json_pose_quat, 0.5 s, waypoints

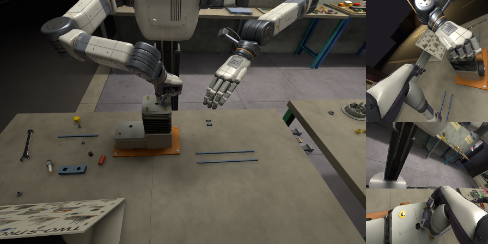R 480 -16 215, 0 0 -100, -78 63 0, 8, tips 18 31 106, 18 63 108, 6 43 74, -10 40 66, -21 39 60. L 545 154 273, 12 -13 -98, -69 70 -18, 96, tips 15 19 119, 21 -112 121, 4 -112 122, -12 -113 118, -28 -111 98. Base. Camera 992 -19 626, -69 10 -72, 9 99 5
{"right": {"position": [0.480, -0.016, 0.215], "rotation": [0.002, -0.429, 0.903, 0.001], "gripper": 0.008, "thumb": [0.018, 0.031, 0.106], "index": [0.018, 0.063, 0.108], "middle": [0.006, 0.043, 0.074], "ring": [-0.010, 0.040, 0.066], "little": [-0.021, 0.039, 0.060]}, "left": {"position": [0.545, 0.154, 0.273], "rotation": [0.033, -0.376, 0.923, -0.081], "gripper": 0.096, "thumb": [0.015, 0.019, 0.119], "index": [0.021, -0.112, 0.121], "middle": [0.004, -0.112, 0.122], "ring": [-0.012, -0.113, 0.118], "little": [-0.028, -0.111, 0.098]}, "base": [0.000, 0.000, 0.000]}

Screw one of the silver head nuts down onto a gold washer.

{"right": {"position": [0.480, -0.017, 0.215], "rotation": [0.002, -0.433, 0.901, 0.001], "gripper": 0.000, "thumb": [0.018, 0.036, 0.106], "index": [0.019, 0.058, 0.108], "ring": [-0.010, 0.040, 0.065], "little": [-0.021, 0.039, 0.059]}, "left": {"little": [-0.028, -0.110, 0.098]}}
